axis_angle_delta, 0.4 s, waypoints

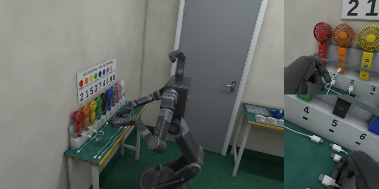R 501 -53 -5, 1 27 -96, 100 -2 0, 4, tips 18 32 105, 18 60 107, 7 44 72, -10 40 64, -21 39 58. L 440 248 162, 67 -33 -66, -67 -66 -34, 12, tips 17 -28 106, 17 -66 108, 6 -44 74, -10 -40 66, -21 -39 60. Base. Camera -194 1559 1023, 27 -88 -38, -95 -32 7

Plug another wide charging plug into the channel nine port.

right position: -0.1 -0.1 1.4; rotation: -0.20 0.30 -0.93 0.3; gripper: 0.0; thumb: 0.0 0.4 -0.2; index: 0.1 -0.8 -0.3; middle: 0.0 0.0 -0.4; ring: 0.0 0.0 -0.4; little: 0.1 0.1 -0.4
left position: 0.0 0.0 0.0; gripper: 1.2; thumb: 0.0 0.0 0.0; index: 0.0 0.0 0.0; middle: 0.0 0.0 0.0; ring: 0.0 0.0 0.0; little: 0.0 0.0 0.0
base: 0.0 0.0 0.0
